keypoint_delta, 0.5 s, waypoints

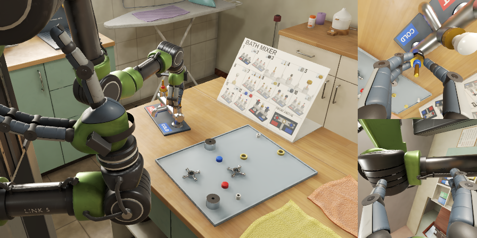R -193 202 422, -72 -69 -5, -69 72 -6, 126, tips 0 -75 146, 12 74 147, -12 74 147. L -8 694 1233, -1 100 -2, 36 2 93, 21, tips 0 20 145, 12 -16 146, -12 -20 147. Base. Camera 1666, 0 53 85, 100 0 0

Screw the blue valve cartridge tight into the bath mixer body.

R500500499500500501500500501i500500500m500500500 L497499499462502508548500488t500508500i500491500m500496500 B500500500
